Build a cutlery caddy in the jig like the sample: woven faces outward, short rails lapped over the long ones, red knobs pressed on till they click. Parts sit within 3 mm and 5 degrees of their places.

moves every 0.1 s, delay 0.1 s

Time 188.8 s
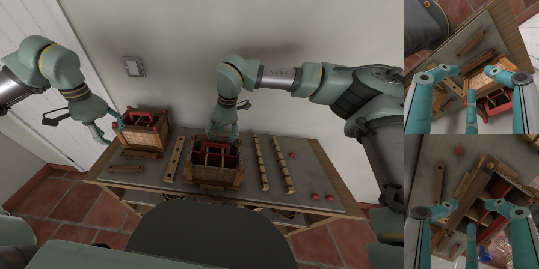C545 R520592340498600504489504401052t500466647i529517647m471517647e586532309 L419585332501600504403500525050t500533646i528484646m471483647e368547285

R564482472 L512556523508518501500
R564486471499500499500 L511555523508518502500
R564487471 L510553521507517501500
R564488470 L509547519506515501500
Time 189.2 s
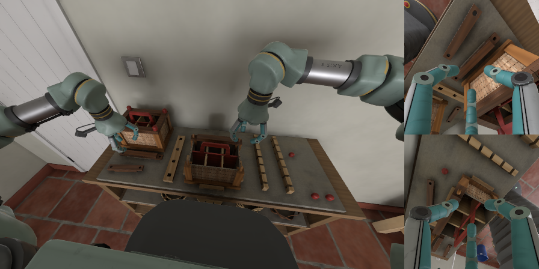C545 R540585332498600503489503401052t500466647i529517647m471517647e605528298 L422605341502599512411496545050t500533646i528484646m471483647e369555287

R564488471499500499500 L508539515505512501500
R564489471 L506528511505509501500
R565488471498500499500 L504518507503506501500
R565488471 L502508503502503501500
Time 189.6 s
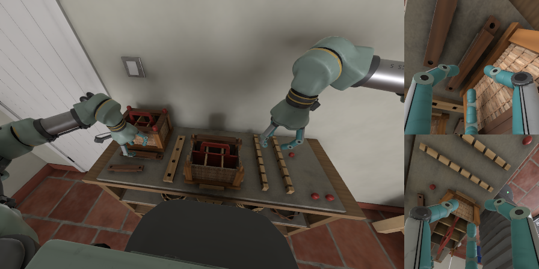C545 R562582322499600502489502401052t500466647i529517647m471517647e622527282 L425620347503598517419492558050t500533646i528484646m471483647e371562290

R565488471
R564488471 L501499499
R562489471499500499500
R557489473
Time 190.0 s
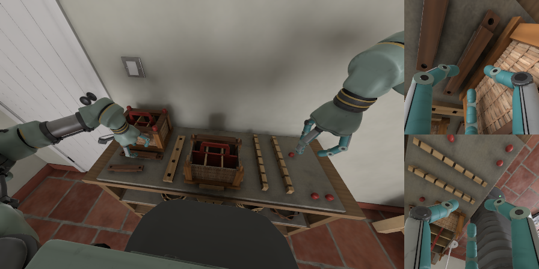C545 R584578313499600501489501401052t500466647i529517647m471517647e634528263 L425622348502598519421490560050t500533646i528484646m471483647e371563290

R550491477
R537492483
R525495489
R512497494
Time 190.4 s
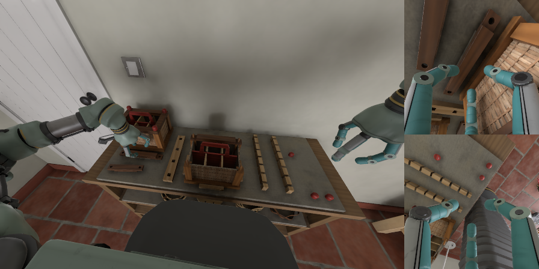C545 R602575305499600501489501401052t500466647i529517647m471517647e641531248 L425622348502598519420490560050t500533646i528484646m471483647e371563291

R505498497
hold
hold
hold
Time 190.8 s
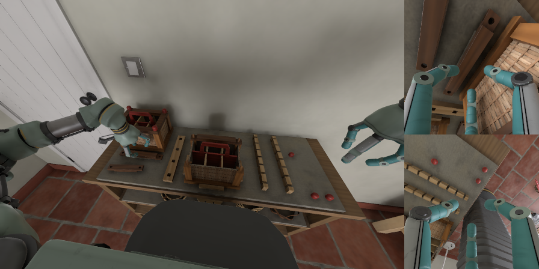C545 R605575304500600500489500401052t500466647i529517647m471517647e641531245 L425622348502598519420490560050t500533646i528484646m471483647e371563290

hold
L499499499
R498499499
hold
L499499499
hold
R500498499
hold
